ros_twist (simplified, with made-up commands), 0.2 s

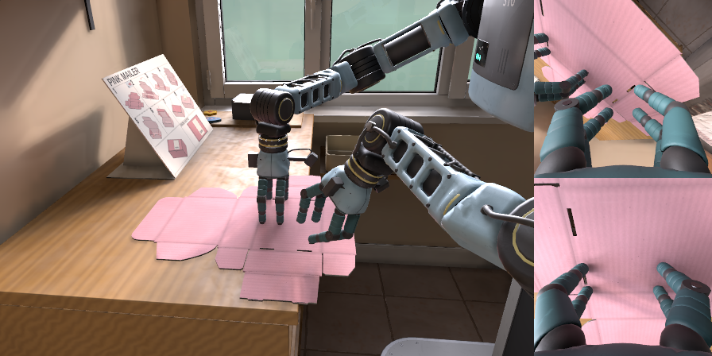R 492 -53 756, 1 0 -100, 1 100 0, 89, tips 18 -53 131, 19 53 131, -19 53 131, -19 -53 131. L 399 93 795, 50 -19 -85, -49 75 -45, 28, tips 19 22 131, 19 -22 131, -19 -22 131, -19 22 131. Base. Camera 397 731 1181, 13 -90 -41, -99 -13 -3

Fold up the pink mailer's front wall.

right_twist: {linear: {x: 0.000, y: 0.001, z: -0.004}, angular: {x: 0.00, y: 0.00, z: 0.00}}
right_gripper: {position: 0.089}
right_thumb: {thumb_x: 0.000, thumb_y: 0.000, thumb_z: 0.000}
right_index: {index_x: 0.000, index_y: 0.000, index_z: 0.000}
right_middle: {middle_x: 0.000, middle_y: 0.000, middle_z: 0.000}
right_ring: {ring_x: 0.000, ring_y: 0.000, ring_z: 0.000}
left_twist: {linear: {x: -0.129, y: -0.052, z: -0.011}, angular: {x: -0.41, y: 0.01, z: 1.09}}
left_gripper: {position: 0.028}
left_thumb: {thumb_x: 0.000, thumb_y: 0.000, thumb_z: 0.000}
left_index: {index_x: 0.000, index_y: 0.000, index_z: 0.000}
left_middle: {middle_x: 0.000, middle_y: 0.000, middle_z: 0.000}
left_ring: {ring_x: 0.000, ring_y: 0.000, ring_z: 0.000}
cmd_vel: {linear: {x: 0.000, y: 0.000}, angular: {z: 0.00}}
